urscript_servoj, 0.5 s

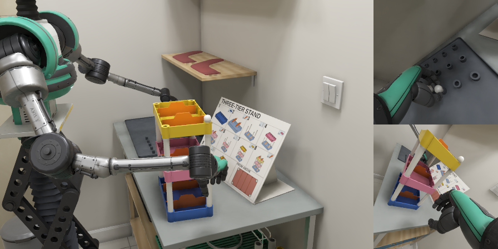R joints 20 39 -3 70 91 -81 -82, 481 -322 185, 11 28 -95, 35 89 31, 29, tips 15 25 124, 21 69 125, 4 69 125, -12 70 122, -28 72 109. L joints 30 47 -43 54 45 -32 24, 534 479 45, -1 1 -100, -96 -28 0, 16, tips 15 -30 124, 24 -62 125, 6 -60 125, -10 -41 60, -21 -40 54. Torso joints 432. Base. Camera 321 -1188 694, 12 93 -34, 99 -14 -4
servoj([0.3470, 0.6750, -0.0610, 1.2225, 1.5968, -1.4214, -1.4265]) # right
rq_move(177) # right
set_thumb([0.015, 0.025, 0.124]) # right
set_index([0.021, 0.069, 0.125]) # right
set_middle([0.004, 0.069, 0.125]) # right
set_ring([-0.012, 0.070, 0.122]) # right
set_little([-0.028, 0.072, 0.109]) # right
servoj([0.5281, 0.8193, -0.7494, 0.9469, 0.7927, -0.5505, 0.4136]) # left
rq_move(213) # left
set_thumb([0.015, -0.030, 0.124]) # left
set_index([0.024, -0.062, 0.125]) # left
set_middle([0.006, -0.060, 0.125]) # left
set_ring([-0.010, -0.041, 0.060]) # left
set_little([-0.021, -0.040, 0.054]) # left
set_torso([0.432])
set_base([0.000, 0.000, 0.0000])

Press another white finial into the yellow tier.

rq_move(176) # right
set_index([0.021, 0.069, 0.126]) # right
set_little([-0.027, 0.072, 0.109]) # right
servoj([0.4289, 0.9979, -0.7061, 1.3541, 0.7431, -0.7031, 0.5622]) # left
rq_move(252) # left
set_thumb([0.016, -0.037, 0.123]) # left
set_index([0.023, -0.059, 0.124]) # left
set_middle([0.006, -0.057, 0.124]) # left
set_ring([-0.010, -0.042, 0.059]) # left
set_little([-0.021, -0.041, 0.053]) # left
